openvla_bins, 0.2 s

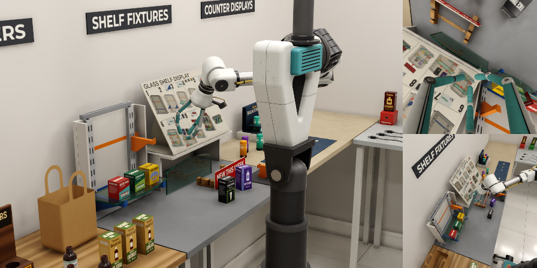R -57 -2 2270, -36 77 52, -56 27 -78, 28, tips 0 -20 199, 18 10 199, -17 10 199. Base. Camera 837, -1 -96 -27

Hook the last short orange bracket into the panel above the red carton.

162 134 142 126 126 128 40 128 128 128 128 128 128 128 128 128 128 128 128
